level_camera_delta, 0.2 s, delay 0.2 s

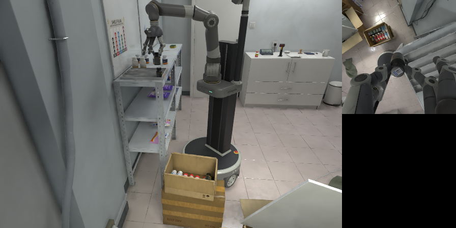R -110 278 1506, 2 100 -9, -80 7 60, 29, tips 0 -31 176, 30 95 176, 0 22 178, -30 96 176. Base. Camera 1577, -1 46 89, 100 3 0

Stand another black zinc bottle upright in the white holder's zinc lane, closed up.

R452507553500505500485t500507498i500500500m500488496r500500500
